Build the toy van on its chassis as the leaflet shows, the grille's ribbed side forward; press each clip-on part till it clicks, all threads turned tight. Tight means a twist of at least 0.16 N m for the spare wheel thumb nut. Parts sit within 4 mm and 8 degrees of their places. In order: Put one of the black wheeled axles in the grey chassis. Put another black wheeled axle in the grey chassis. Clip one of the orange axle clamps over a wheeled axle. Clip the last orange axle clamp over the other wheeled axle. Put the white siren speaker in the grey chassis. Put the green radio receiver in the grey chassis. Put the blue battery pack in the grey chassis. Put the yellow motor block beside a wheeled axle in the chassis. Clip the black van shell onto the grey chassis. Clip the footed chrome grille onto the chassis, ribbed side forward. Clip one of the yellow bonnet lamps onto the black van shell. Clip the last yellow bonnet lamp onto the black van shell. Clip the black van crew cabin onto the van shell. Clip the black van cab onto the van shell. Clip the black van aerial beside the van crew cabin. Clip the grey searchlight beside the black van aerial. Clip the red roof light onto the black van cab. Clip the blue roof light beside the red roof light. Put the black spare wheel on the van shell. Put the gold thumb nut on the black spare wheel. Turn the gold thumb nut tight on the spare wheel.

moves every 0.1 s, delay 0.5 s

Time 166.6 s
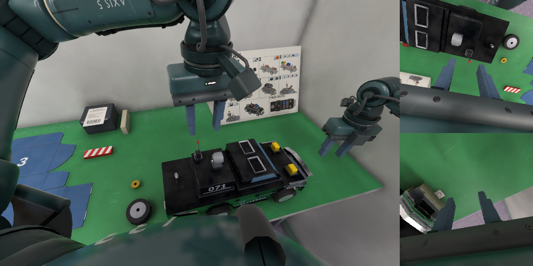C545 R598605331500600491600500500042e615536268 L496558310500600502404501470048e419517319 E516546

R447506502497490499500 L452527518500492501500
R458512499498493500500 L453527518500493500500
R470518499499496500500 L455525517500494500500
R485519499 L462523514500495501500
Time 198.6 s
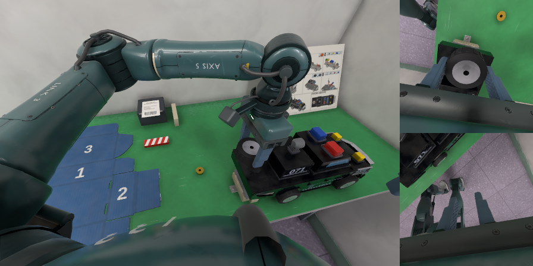C545 R580562276500600500597500477031e632525225 L533578311499600501477499597065e461531324 E516546

hold
L499503500499500500500
L499506500
L500508500
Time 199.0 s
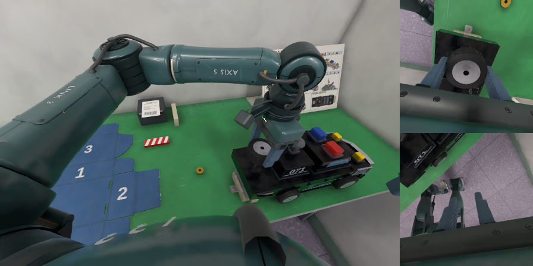C546 R580562276500600500597500477031e632525225 L537581312500600501478499597065e463533324 E516546

L500507500
L500507500
L500506500
hold
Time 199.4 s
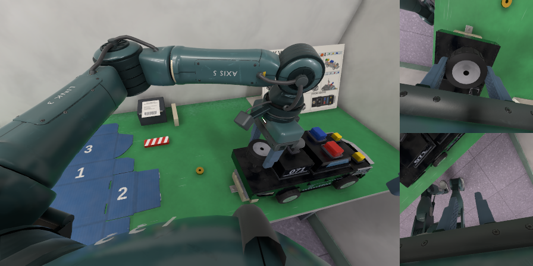C545 R580562276500600500597500477031e632525225 L537582312500600501478500598065e463533324 E516546

hold
L500500500
hold
L500501500
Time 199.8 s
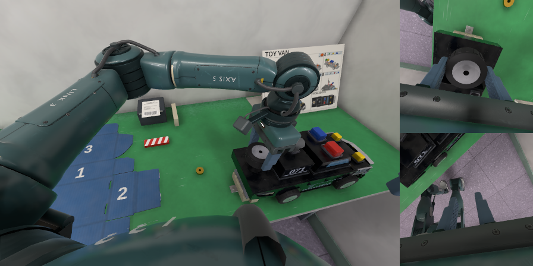C545 R580562276500600500597500477031e632525225 L537585312500600501478499598065e463535324 E516546

L500506500
L500512500
L500516500
L500516500
L499514500
L500511500
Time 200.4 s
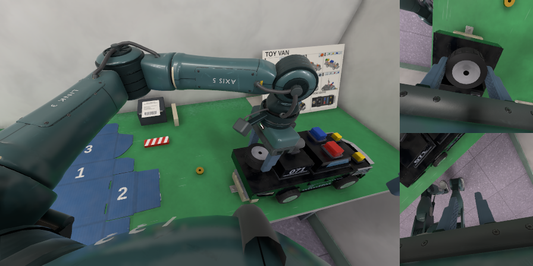C545 R580562276500600500597500477031e632525225 L537587312500600501478499598065e463536324 E516546

L500506500
hold
hold
L500501500500500500510
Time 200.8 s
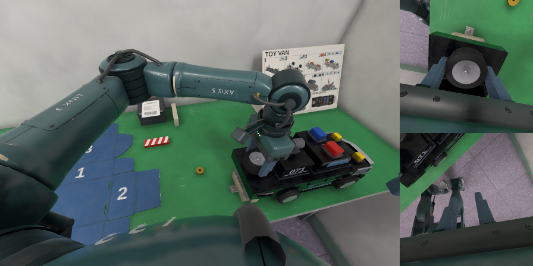C545 R580562276500600500597500477031e632525225 L537593312500600501478499598065e463539324 E516546

L500501500500500500509
hold
hold
L500494500
L500483500
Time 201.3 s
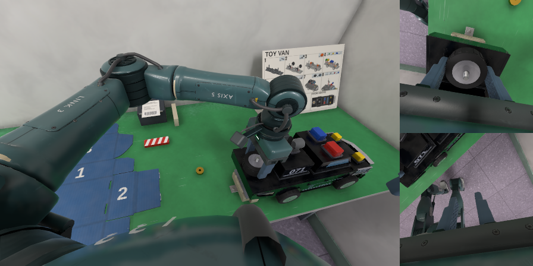C545 R580562276500600500597500477031e632525225 L537594312500600501478499598065e463540324 E516546

L498469501
L494457502
L482464506500501500500
L465488513500503500500
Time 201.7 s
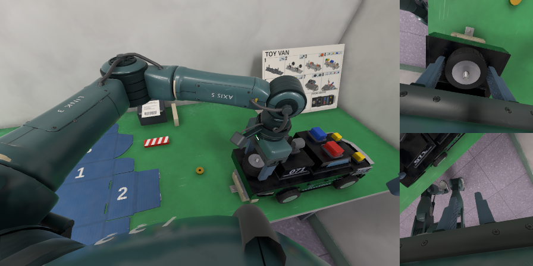C545 R580562276500600500597500477031e632525225 L537595312500600501478499598074e463539324 E516546

L454513517500505500496
L452529517500506501500e451512503
Re500498499 L454535515500506501496
L455536515500505500500
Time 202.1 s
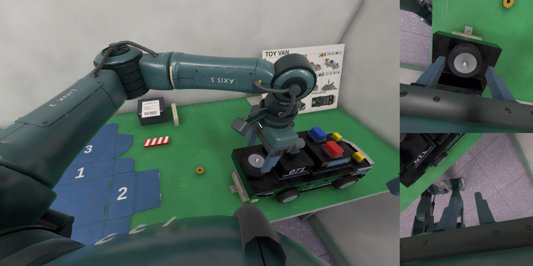C545 R580562276500600500597500477031e632525225 L535580313501600501478499598074e459532325 E516546

L459539514500504500496
L467545511500503500500
L478545508500502500496
L488542504
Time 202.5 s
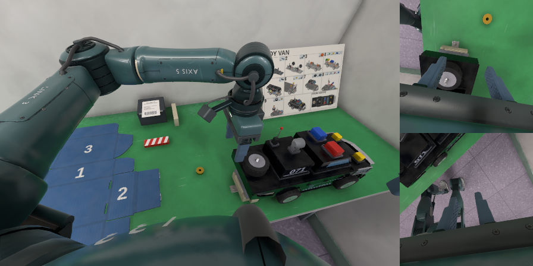C546 R580561276500600500597500477031e632525225 L516586319500600501485499599066e439535326 E516546

L495533501500500501496
L499523500
L500514500500500500496
hold
